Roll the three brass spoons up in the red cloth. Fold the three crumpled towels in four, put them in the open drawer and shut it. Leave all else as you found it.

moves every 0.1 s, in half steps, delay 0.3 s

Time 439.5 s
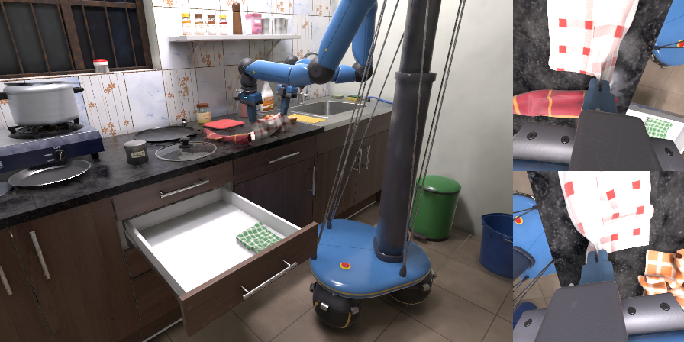C522 R527572624483598494431492572002e615525616 L491572589506598517569508428003e553516534

R481514518 L485514517498498500500
R483516516500498496500 L485516513496498500500
R485518515 L485518511496498500500
R485520515502500496500 L487520513496498500500
R483530516501500494500 L483528517494498499500
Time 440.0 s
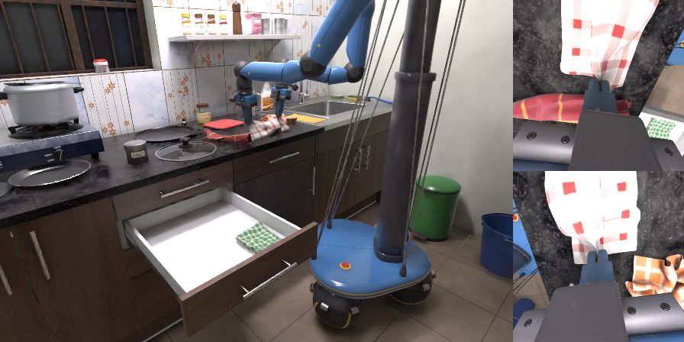C522 R521576630487599493429495571002e607525617 L486576594506599514570506429003e547511539

R481538518499500492500 L481538518492500499500
R485540515 L485538515
R491534511 L491534511
R496518504 L496518504
hold
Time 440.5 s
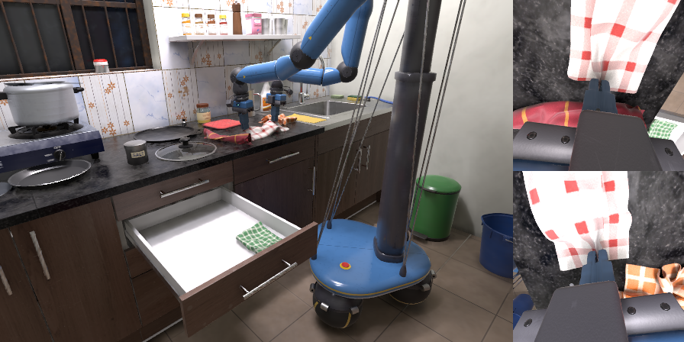C522 R517584634492599493429499570002e599525619 L481584598507599508571501430003e538503547

hold
L502500498
hold
hold
hold
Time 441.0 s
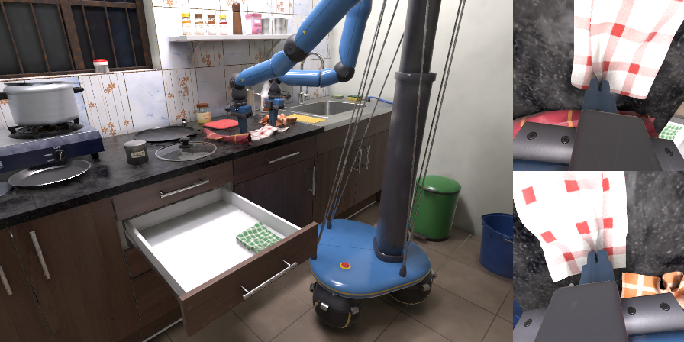C522 R516588635493599493429499570002e597525620 L480588600506599508571501430003e535498550

hold
hold
Re500512500 L502496500e508520495
R500498500e500524500 L500498500e513540491
Re500530500 Le511544491
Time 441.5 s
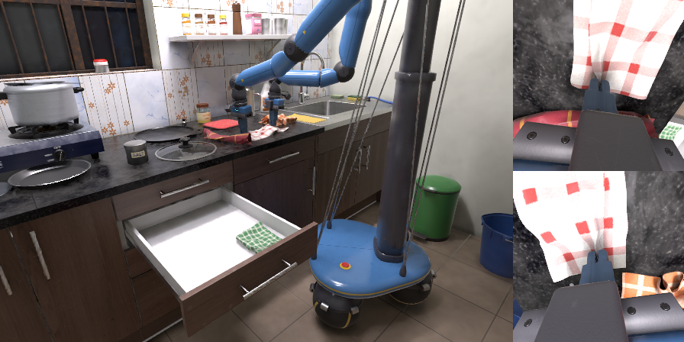C522 R515589636493600493429499570002e597525620 L480588600506599508571501430003e535498550

R500500500e500526500 Le509536493
Re498518500 L500500500e506526495
Le502512498
hold
hold
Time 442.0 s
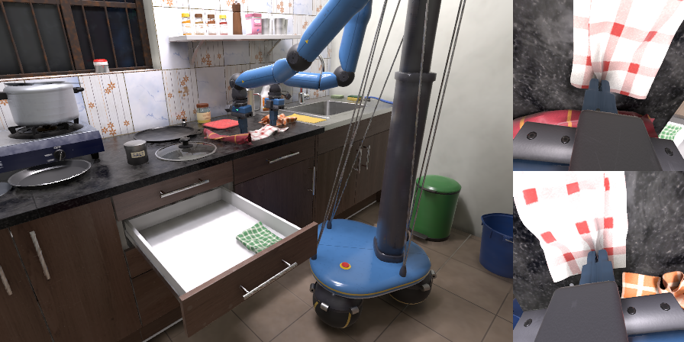C522 R515589636493599493429499570002e597530620 L480588600506599508571501430003e537507548

hold
R500506500 L500508500498500500500
R500512502500500498500 L500514500
R500514504 L500514500498500500500
R500514502502500498500 L500514500496500500500
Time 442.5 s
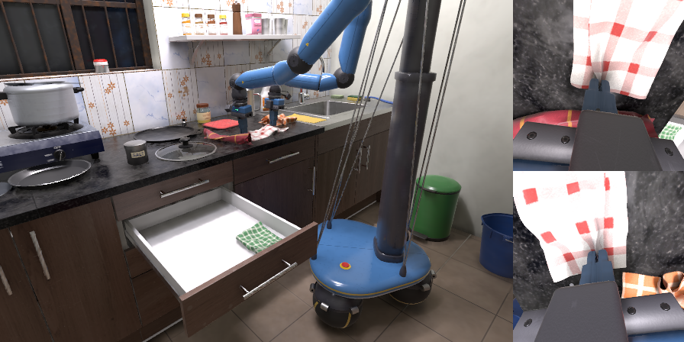C522 R515589636493600493429499570002e597531620 L480589600506600508571501430003e538508548

R500510500 L500510500
R500504500500500500510 L500504500500500502510
R502502500500500500507 L500502500500500502507
L500500500500500500500
hold
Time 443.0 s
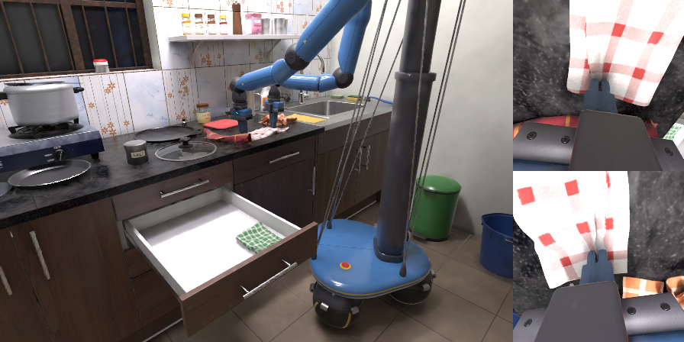C522 R515592636494600494429500570002e596531620 L480592600506600505571499430003e535505551

hold
hold
R500500500500500500509 L500500500500500500509
R498498502 L498500502
R494498505500500500518 L496498504500500500517
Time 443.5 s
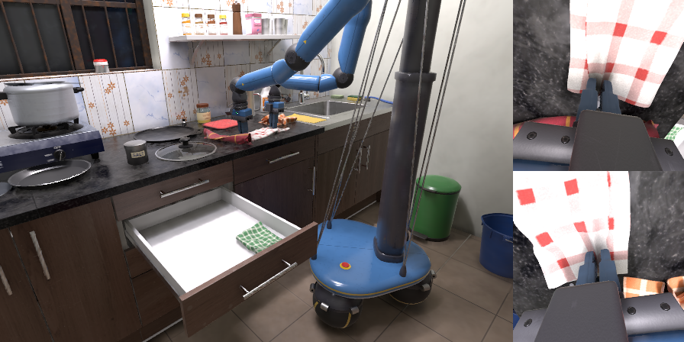C522 R516592636494600494429500570008e596531620 L480592600506600506571500430009e536506550

R493500507 L495498506
R493500509500500500515 L493500507500500500509
R493498509 L493500509
R493498507 L493500507
R494500505 L493498507
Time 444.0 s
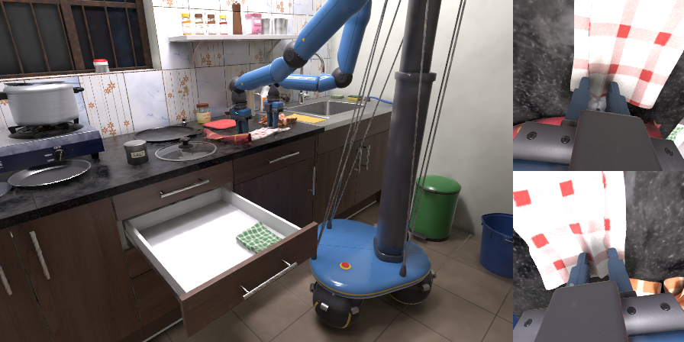C522 R514592637494600494429500570034e595531620 L478592601506600506571500430035e533502553

R494498505 L495498506
R494492505 L496492504
R498484502 L498484502
R502472500498500502500 L502472498502500498500
R504460498496500502500 L504460496
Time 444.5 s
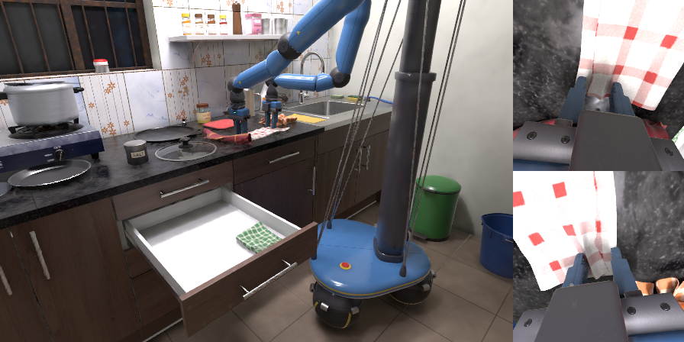C522 R513592639494600494429500570034e593531621 L477592603506600506571500430035e529496556

R506456495496500502500 L506458495504500496500
R506460495496500504500 L506460495504500496500
R502476498 L504474496
hold
hold
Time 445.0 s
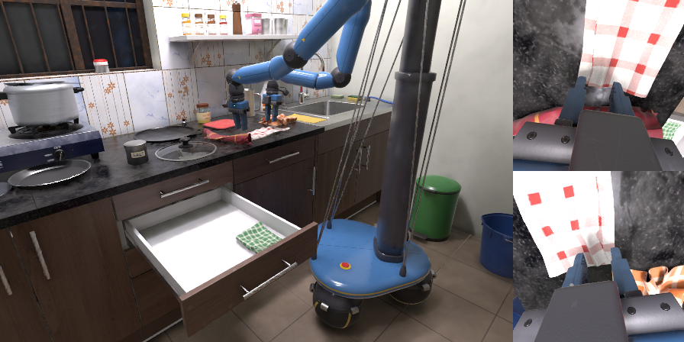C522 R513583639492599492429500570034e594531621 L477583602508599508571500430035e534504551

L498500502
hold
hold
R490498501498486500500 L516498495502486500500
R480496502498472502500 L529496491504470498500
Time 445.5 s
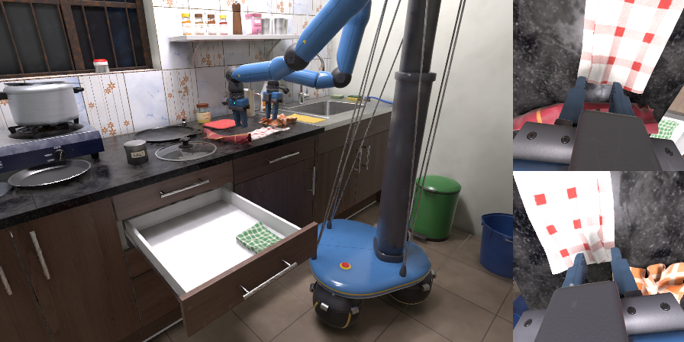C522 R513581638491599491429500570034e595531621 L477581602508599508571500430035e535505550

R478494504498466502500 L533498489504466498500
R478494504496466502500 L533496489504466498500
R478496502496468502500 L533496489504466498500
R478496502496468502500 L531498489504468498500
R476496504496466502500 L531498489504468498500
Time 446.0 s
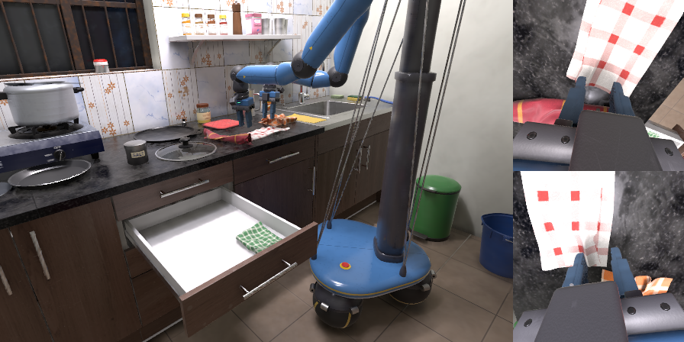C522 R509580639492599488416500554034e590530622 L483580600507599512584500446035e541512546

R478496504498466500500 L531498491504466498500
R481498494498466500500 L532500497504466498500
R484502481498466500500 L531502505502466500500
R486504477498466500500 L529504510500466500500
R484502477500466500500 L529504510502464500500
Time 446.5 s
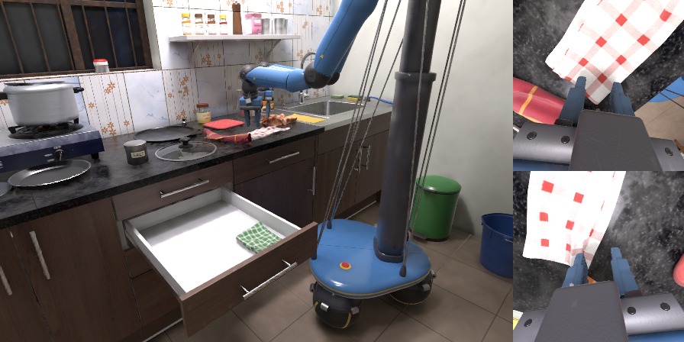C522 R503579640496598483403500524034e582528625 L492579597504598518597500476035e552521538

R486502479500464500500 L531504509502464500500
R484502479498464502500 L531502507500466500500
R484504479498466500500 L529502508502466500500
R486504479498466500500 L529504510502466500500
R492506479498468500500 L521508510500468500500
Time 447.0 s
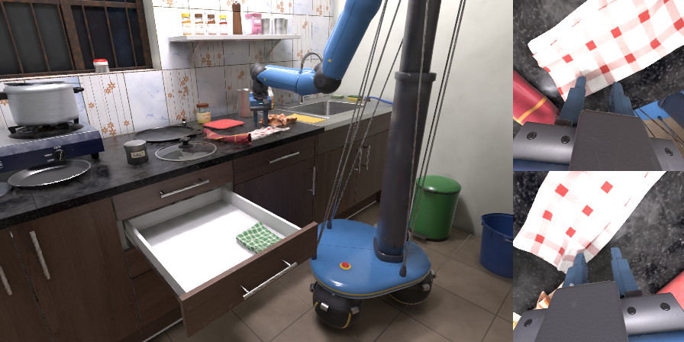C522 R499580634503598481401501490034e575525625 L500580600498598519599500510035e560525535

R498508478500470500500 L513510511500470500500
R500510480500470500500 L509510513500470500500
R500510480500472500500 L509510513500470498500
R498510480500472502500 L511510513500472500500
R498510480500470502500 L511510511500472500500
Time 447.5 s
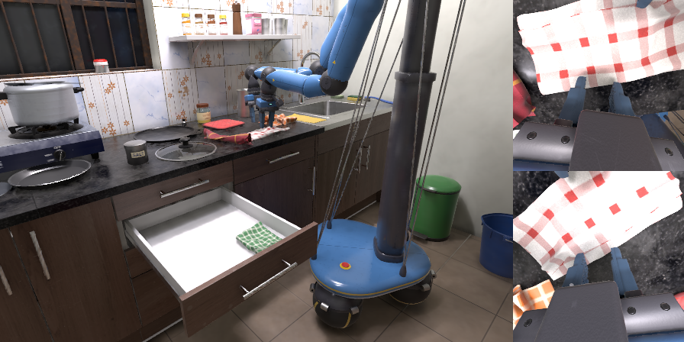C522 R496582628509598482409500459034e570523624 L506582603491598518591500541035e566527533

R500510480500470500500 L511510511502470500500
R500512480500474500500 L509512511500472500500
R499520488500484500500 L505522508500484500500
R502528496 L500528504
R502520500 L500520500
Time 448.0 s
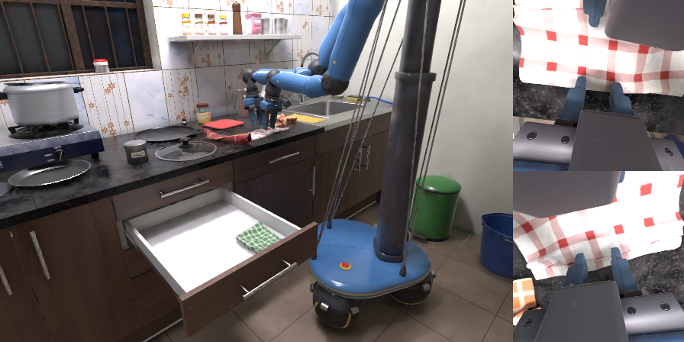C522 R496585622513598485424500435034e568522622 L509585606487598515576500565035e567527535

hold
hold
hold
R502502496 L500502502
R503510492 L498508504
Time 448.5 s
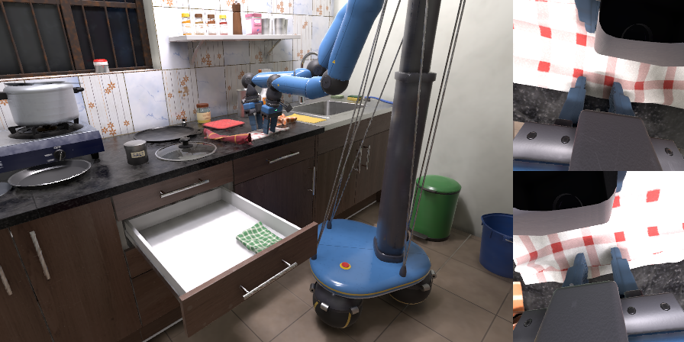C522 R496590621514598485427500432034e567522621 L509590607486598515573500568035e567527536

R505512492 L498508504
R504510496 L498506502
R502508498 L498506500
R502506500 L500506500
R502508500 L500504502
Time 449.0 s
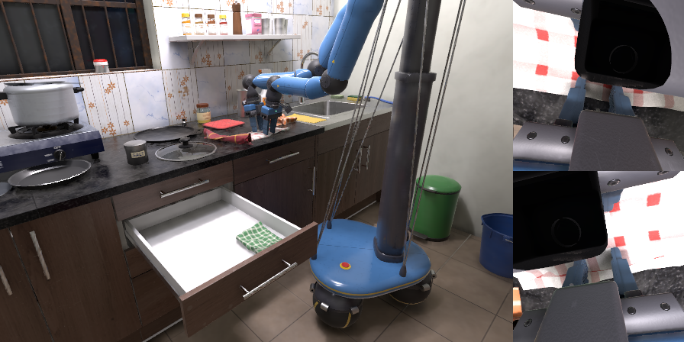C522 R497592620514598485427500432034e567522621 L509591608487598515573500568035e567526536

L500504502
L498504500
L498504500
R502508498500500498493 L498506500500500500493
hold
R502506500
R502506500498500500504
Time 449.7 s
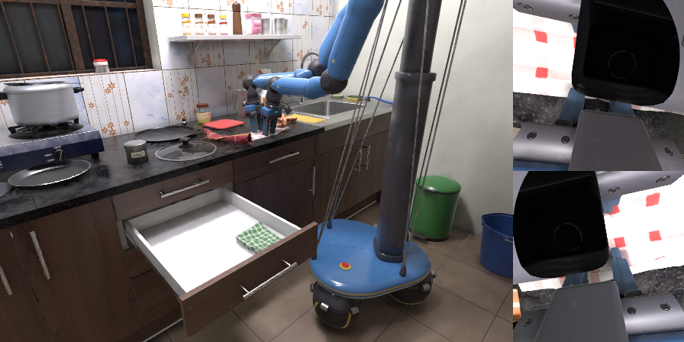C522 R497592620513598486427500432034e567522621 L509592608486598515573500568035e566526537

R502508500
hold
R502508500500500498493 L500506500500500500492
hold
R502506500500500498492
